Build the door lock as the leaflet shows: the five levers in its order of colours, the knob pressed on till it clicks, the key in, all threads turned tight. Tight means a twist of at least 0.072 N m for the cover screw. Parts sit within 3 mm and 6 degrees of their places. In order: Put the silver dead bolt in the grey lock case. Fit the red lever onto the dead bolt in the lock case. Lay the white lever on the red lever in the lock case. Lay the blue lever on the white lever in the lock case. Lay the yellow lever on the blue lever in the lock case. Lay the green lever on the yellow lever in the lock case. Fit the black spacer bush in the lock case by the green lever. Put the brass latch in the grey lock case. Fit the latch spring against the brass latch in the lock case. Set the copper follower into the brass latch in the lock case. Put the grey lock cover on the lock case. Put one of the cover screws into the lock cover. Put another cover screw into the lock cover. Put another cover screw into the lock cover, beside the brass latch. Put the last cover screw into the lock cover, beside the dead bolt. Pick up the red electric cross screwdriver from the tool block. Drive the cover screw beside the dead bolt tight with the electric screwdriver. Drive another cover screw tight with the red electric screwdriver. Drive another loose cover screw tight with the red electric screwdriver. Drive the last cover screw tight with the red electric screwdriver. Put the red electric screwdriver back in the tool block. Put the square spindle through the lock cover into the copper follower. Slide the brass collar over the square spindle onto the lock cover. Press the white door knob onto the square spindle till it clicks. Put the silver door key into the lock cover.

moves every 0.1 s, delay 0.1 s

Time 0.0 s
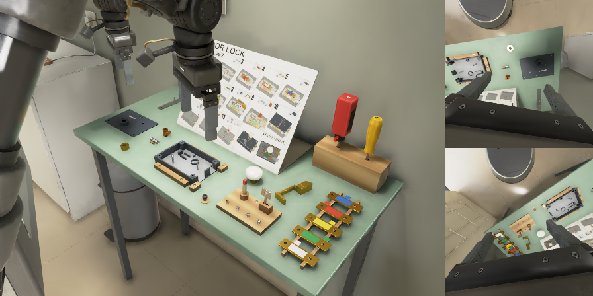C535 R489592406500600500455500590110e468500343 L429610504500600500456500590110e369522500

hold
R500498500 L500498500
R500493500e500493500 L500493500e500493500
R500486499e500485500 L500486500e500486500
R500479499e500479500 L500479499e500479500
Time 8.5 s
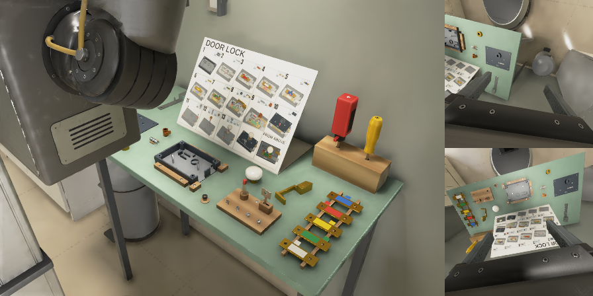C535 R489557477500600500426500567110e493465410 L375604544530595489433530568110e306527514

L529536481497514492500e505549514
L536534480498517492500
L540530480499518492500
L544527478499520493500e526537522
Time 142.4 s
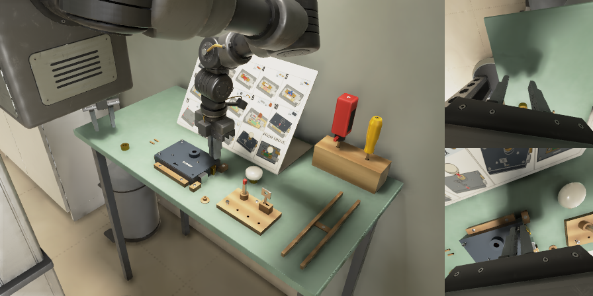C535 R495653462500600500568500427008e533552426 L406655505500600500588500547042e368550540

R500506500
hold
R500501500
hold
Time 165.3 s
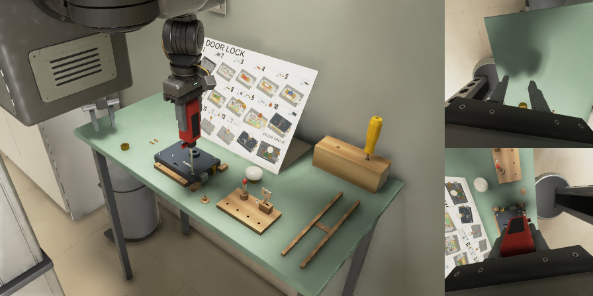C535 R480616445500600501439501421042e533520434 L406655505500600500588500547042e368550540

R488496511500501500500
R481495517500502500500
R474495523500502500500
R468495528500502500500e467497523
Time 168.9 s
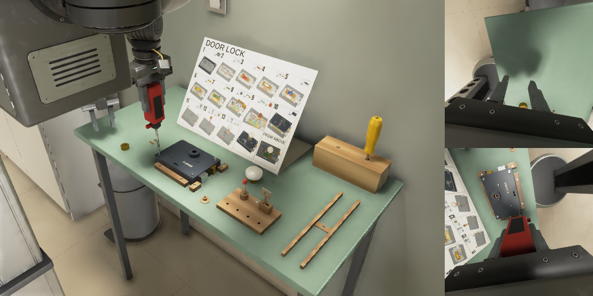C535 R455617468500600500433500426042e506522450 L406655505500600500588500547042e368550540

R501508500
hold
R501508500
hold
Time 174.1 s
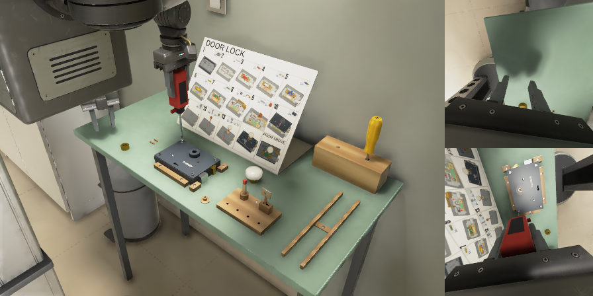C535 R470615485501600500433501426042e510518449 L406655505500600500588500547042e368549539

R500507500
R500506500
hold
R500503499500500500500
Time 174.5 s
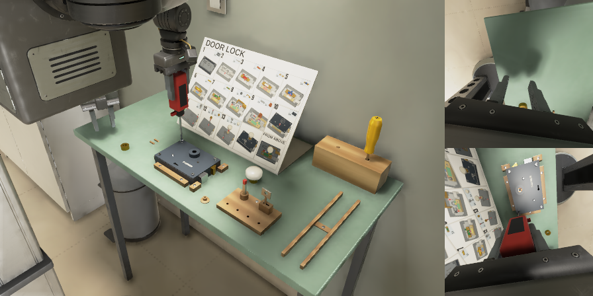C535 R470617485500600500433500426042e510519449 L406655505500600500588500547042e368549539

hold
hold
R500504500
R500506500
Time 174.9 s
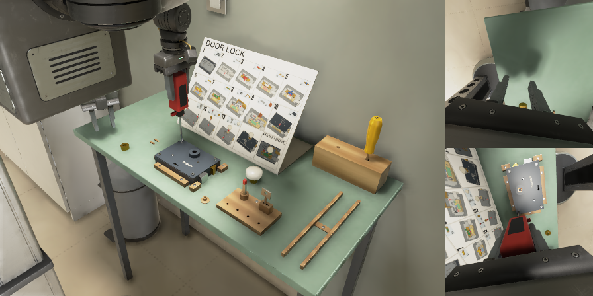C535 R470617485500600500433500426042e510520449 L406655505500600500588500547042e368549539

R500507499
R500508499
hold
R501508500
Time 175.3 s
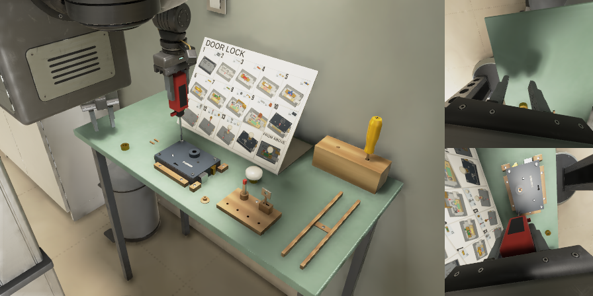C535 R469617485500600500433501426042e510520449 L406655505500600500588500547042e368549539

hold
hold
R500508499
hold
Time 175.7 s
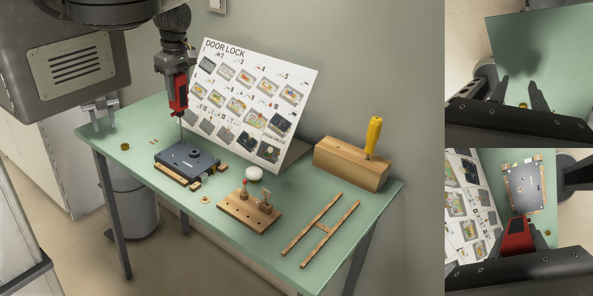C535 R470617485500600500433500426042e510520449 L406655505500600500588500547042e368550539

R500508499
hold
R501508500
hold
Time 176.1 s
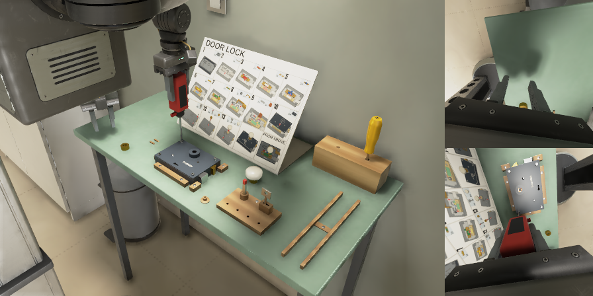C535 R469617485500600500433500426042e510520449 L406655505500600500588500547042e368549539

R501509499
hold
hold
hold
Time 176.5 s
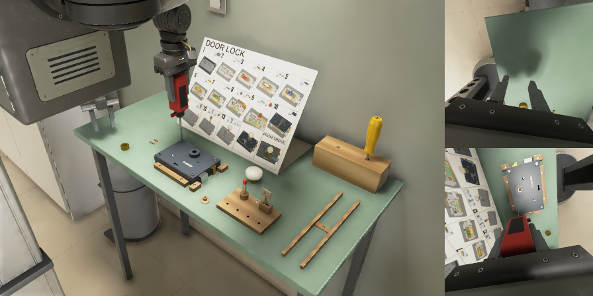C535 R470617485500600500433500426042e510520449 L406655505500600500588500547042e368549539

hold
R500509500
hold
hold
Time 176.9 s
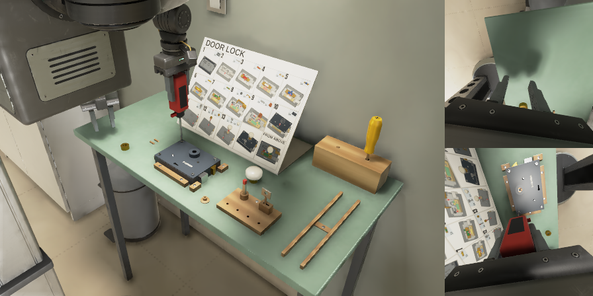C535 R469618485500600500433500426042e510520449 L406655505500600500588500547042e368549539

hold
hold
hold
hold
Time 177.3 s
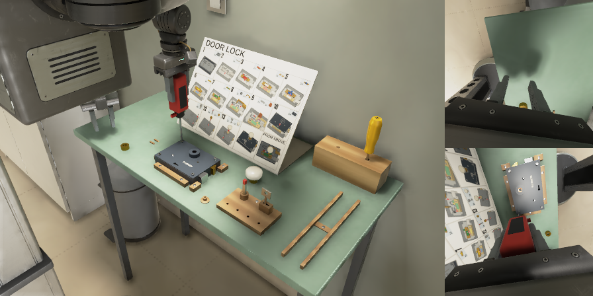C535 R469618485500600500434500425042e510521449 L406655505500600500588500547042e368549539

hold
R501508499
hold
hold
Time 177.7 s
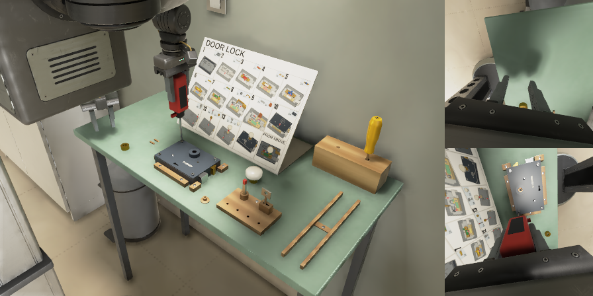C535 R469618485500600500435500424042e510520449 L406655505500600500588500547042e368549539

hold
R501505499500501500500
R501502500500499500500
R501500500499497500500
R501498500500495500500
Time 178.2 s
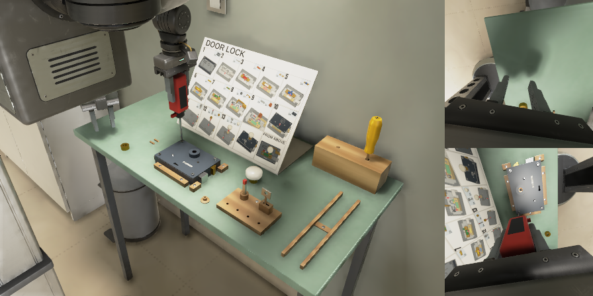C535 R469618485500600500435501424042e510520449 L406655505500600500588500547042e368550539

R500496499500496500500
R501494499
R502493497
R506493494
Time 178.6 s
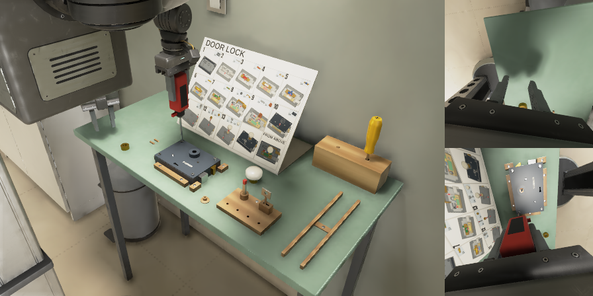C535 R470617485500600500439500421042e510519449 L406655505500600500588500547042e368549539

R512491489500501500500
R519489483500502500500
R527490476500503500500e530489483 Le500501500
R531493471500503500500e533489479
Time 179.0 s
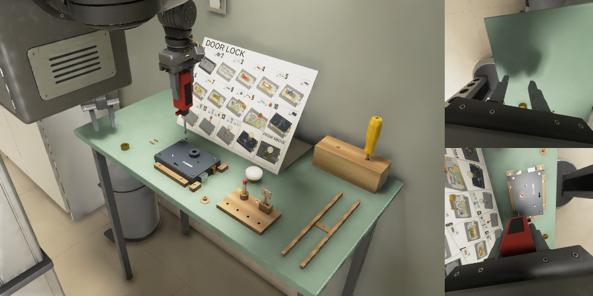C535 R476613479500600500437500422042e520516444 L406655505500600500588500547042e368550539

R533497469500503500500
R532500470500503500500
R528504473499503500500
R522505479
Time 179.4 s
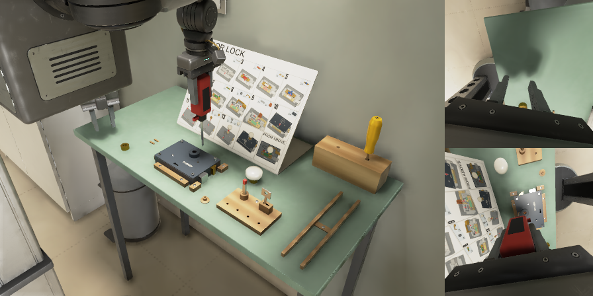C535 R488612468500600501434501424042e531514436 L406655505500600500588500547042e368549539

R515504486500501500500
R509502492
R504501496
hold
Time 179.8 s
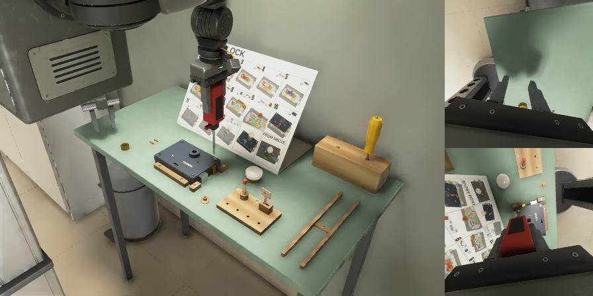C535 R495614462500600500433500426042e537515430 L406655505500600500588500547042e368549539

hold
hold
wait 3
R500500500
R500502500
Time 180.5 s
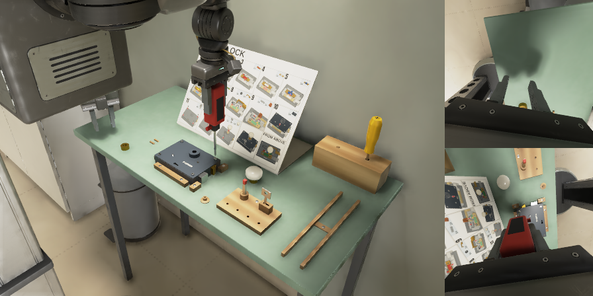C535 R495614462500600500433500426042e538516429 L406655505500600500588500547042e368549539

R500505500
R500507499
R500506499
hold
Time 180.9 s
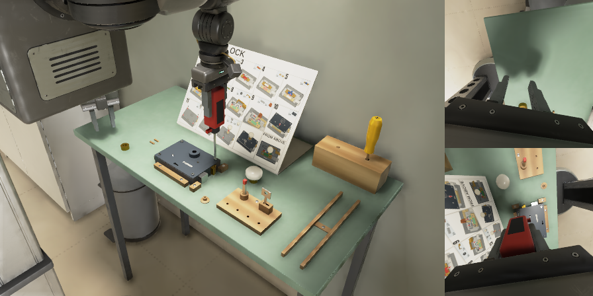C535 R495617462500600500433500426042e538517430 L406655505500600500588500547042e368549539

R500502500
hold
hold
hold
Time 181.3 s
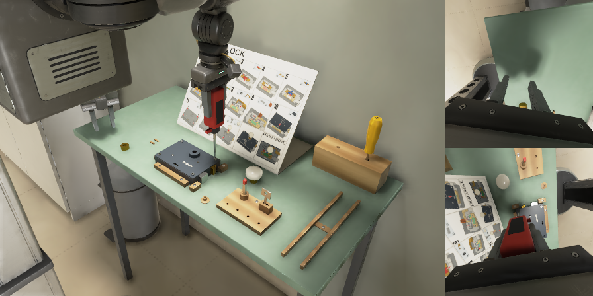C535 R495617462500600500433500426042e537518430 L406655505500600500588500547042e368549539

R501504500500501500500
R501505500
R501506499
R501507499
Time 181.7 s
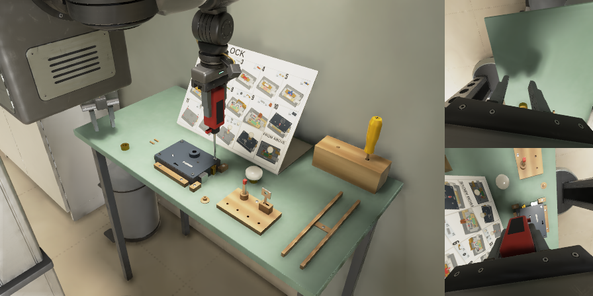C535 R495617462500600500433500426042e537518430 L406655505500600500588500547042e368549539

R501508500
hold
hold
R501508499
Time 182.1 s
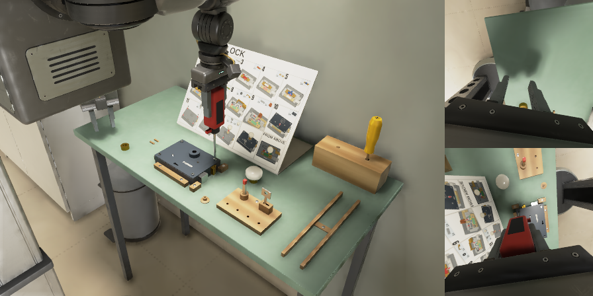C535 R495617462500600500433500426042e537518430 L406655505500600500588500547042e368549539

hold
hold
R501508500
hold
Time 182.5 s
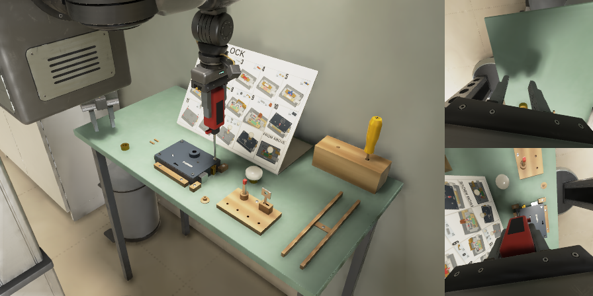C535 R495617462500600500433500426042e537518430 L406655505500600500588500547042e368549539

hold
R501508499
hold
R501508499
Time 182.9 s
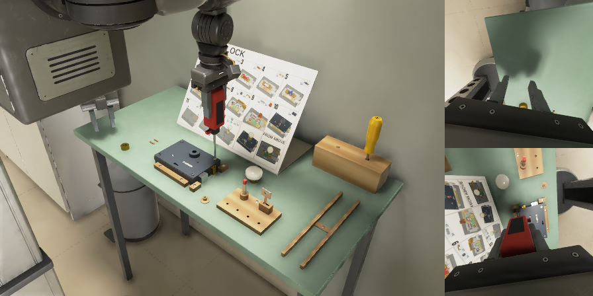C535 R495617462500600500433500426042e537518430 L406655505500600500588500547042e368549539

hold
R501508500
hold
hold
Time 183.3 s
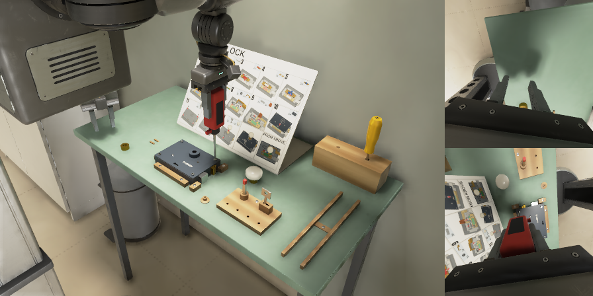C535 R495617462500600500433500426042e537518430 L406655505500600500588500547042e368549539

R501508499
hold
R501508499
hold
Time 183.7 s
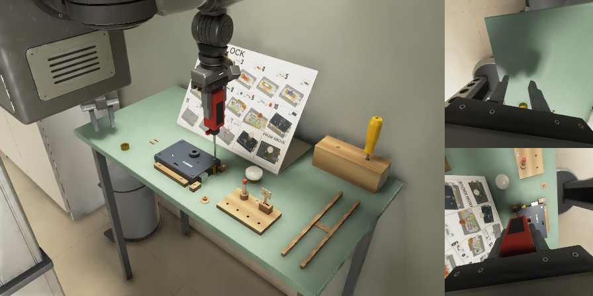C535 R495618462500600500433500426042e537519430 L406655505500600500588500547042e368549539

hold
hold
hold
hold
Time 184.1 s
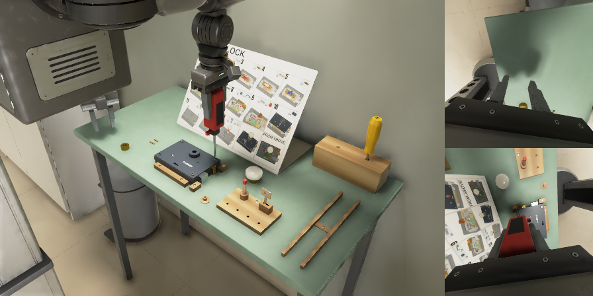C535 R495618462500600500433500425042e537519430 L406655505500600500588500547042e368549539

hold
hold
R501507499
hold
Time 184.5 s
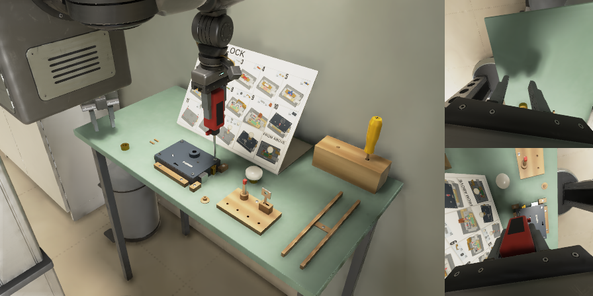C535 R495618462500600500434500425042e537519430 L406655505500600500588500547042e368549539

hold
R501504500500500500500
R501502500500498500500
R501500500500496500500
R501499500500495500500
R501496500
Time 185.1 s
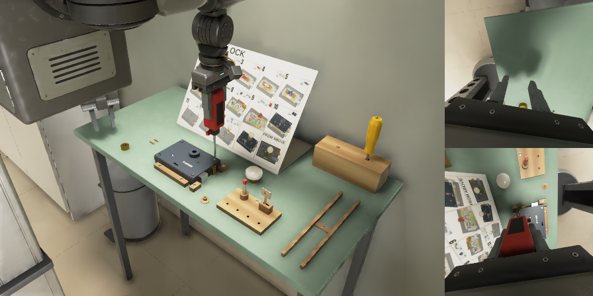C535 R495618462500600500436500423042e537519430 L406655505500600500588500547042e368549539

R501493499
R505491499
R510489500e504488495
R520484500e511483488
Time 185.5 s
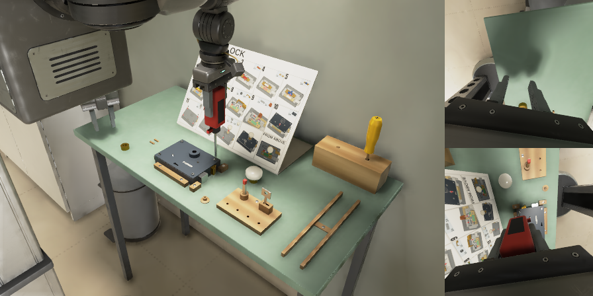C535 R496616462500600500438500421042e538517429 L406655505500600500588500547042e368549539

R531478500500501500500e516479481
R542474500e519477475
R552472500500501500500e520477471
R561471501500502500500e519477469
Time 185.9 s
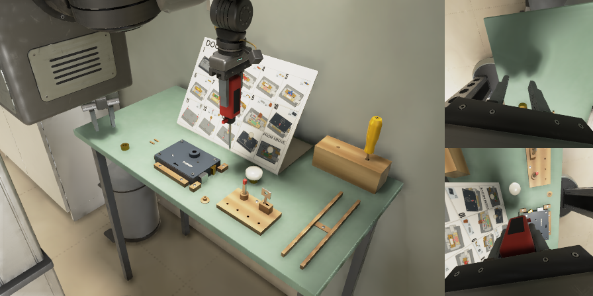C535 R508608462500600500438500422042e544509422 L406655505500600500588500547042e367550539

R566473501500502500500e517479469
R569474501500502500500e513482473
R568476501500502499500e509485479
R568486501500502499500e505492488
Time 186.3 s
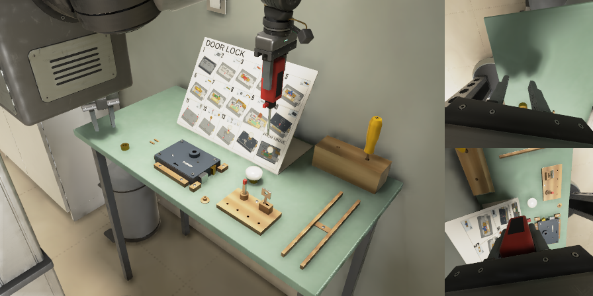C535 R539595463499600500436499423042e552499408 L406655505500600500588500547042e367550540

R567497501
R563511501500502499500
R558521501
R547526502
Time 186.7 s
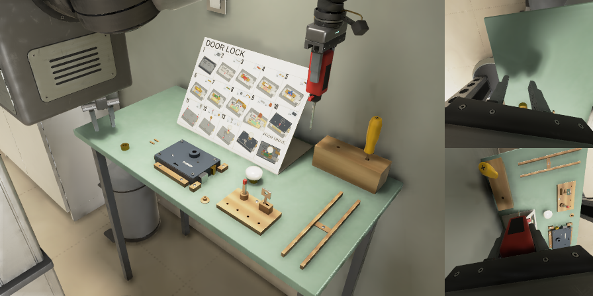C535 R563595463499600500434499425042e552501407 L406655505500600500588500547042e368550539

R537524501501501499500e496530512
R524518500e496525509
R514512500e497516507
R505505501e498506506
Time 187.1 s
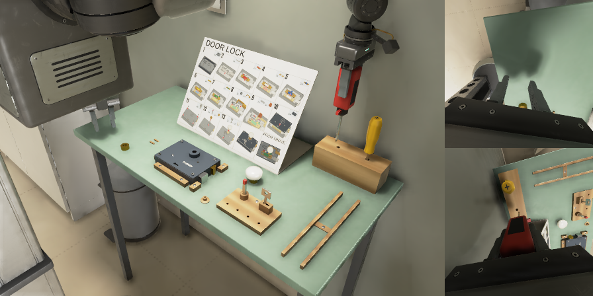C535 R580605463500600500433500426042e551512412 L406655505500600500588500547042e367550540

Re498502502
hold
hold
hold
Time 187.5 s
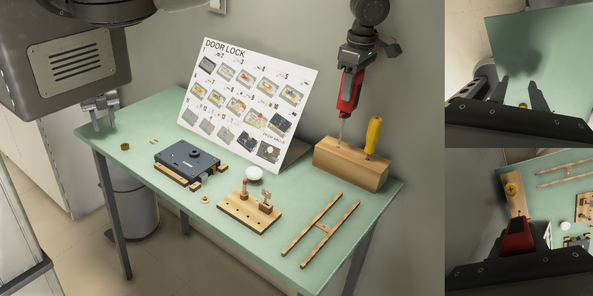C535 R581607463500600500433500426042e550514414 L406655505500600500588500547042e368549539

hold
hold
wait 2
R500500499
R501503499
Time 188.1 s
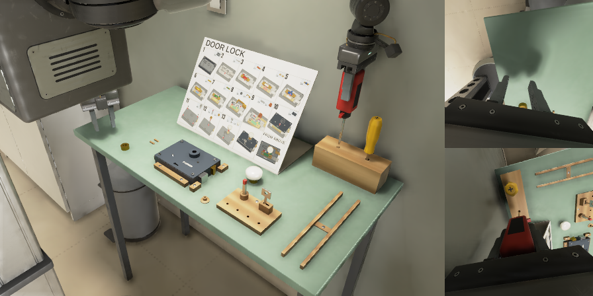C535 R581606463500600500433500426042e550513414 L406655505500600500588500547042e368549539

R501508499
R500513500
R499518500
R499521500
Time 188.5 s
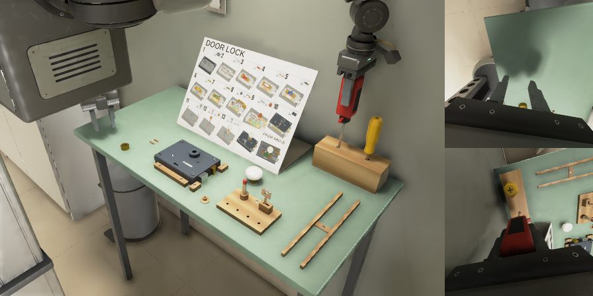C535 R581611463500600500433500426042e550516414 L406655505500600500588500547042e368549539

R500527499
R500536499499500500500
R502543499
R505525501
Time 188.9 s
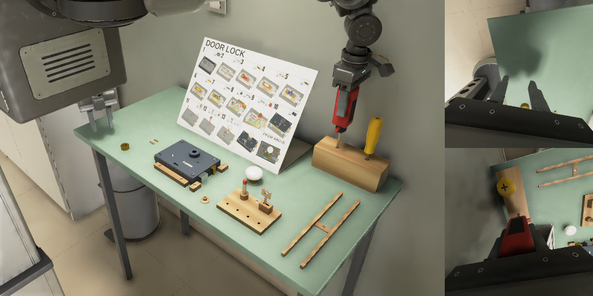C535 R581622463499600500433499426042e547525417 L406655505500600500588500547042e367549539

R502509500
R498500499
hold
hold
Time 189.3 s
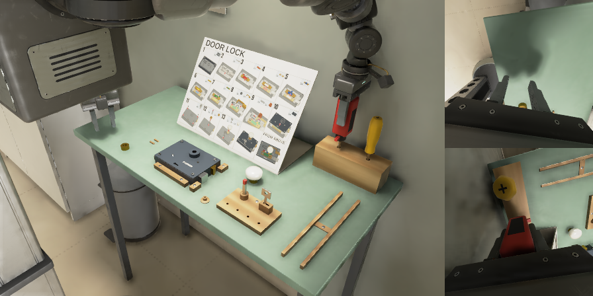C535 R581624463500600500433500426042e547528418 L406655505500600500588500547042e368549539

hold
hold
hold
hold
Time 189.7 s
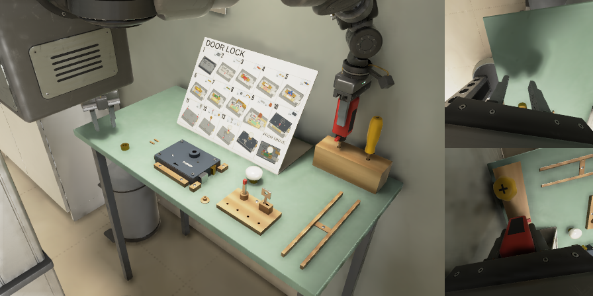C535 R581625463499600500433499426042e547528418 L406655505500600500588500547042e368549539

R499497499
hold
hold
hold
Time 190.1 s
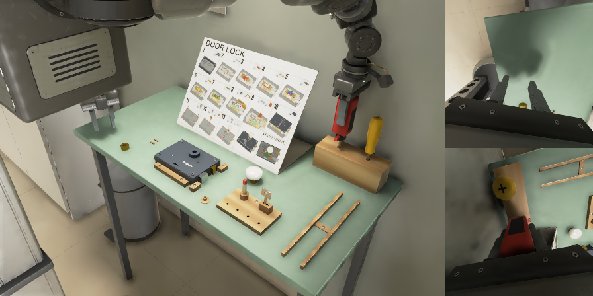C535 R581624463500600500433500426042e547527418 L406655505500600500588500547042e368549539

hold
R499500499500500500514
hold
R499499499
